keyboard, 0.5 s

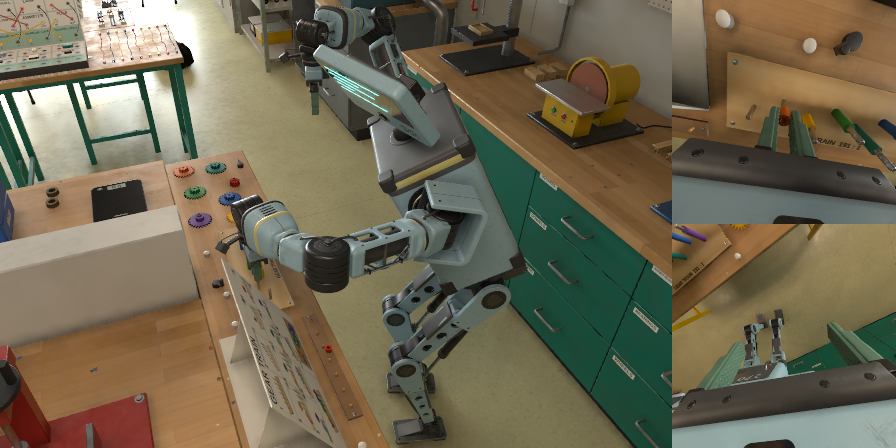R -72 769 1581, 0 100 0, -5 0 100, 110. L -226 1056 1138, 0 100 0, -36 0 93, 15. Base. Camera 1131, -1 62 79, 100 1 0

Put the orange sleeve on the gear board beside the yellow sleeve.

L> f33 s1 z15
